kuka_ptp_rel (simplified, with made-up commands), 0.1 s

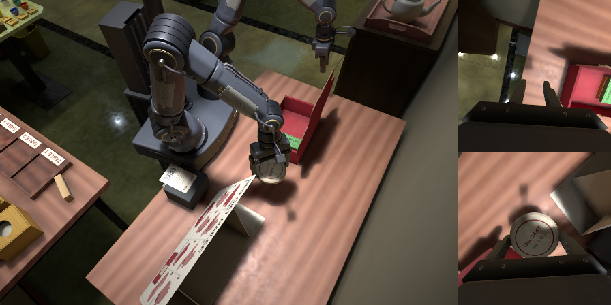R joints -37 23 -30 119 -23 41 74, 398 -194 142, 10 -10 -99, -76 -66 -1, 99. L joints -8 21 -24 104 -12 43 -10, 464 318 162, 17 -1 -99, -5 -100 0, 36. Torso joints 498. Base. Camera 499 -670 955, -25 50 -83, 93 36 -7

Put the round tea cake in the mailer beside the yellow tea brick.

R: PTP_REL {A1 -2.53, A2 1.03, A3 1.81, A4 0.84, A5 -0.08, A6 -0.60, A7 1.17}
R: GRIP(96.0)
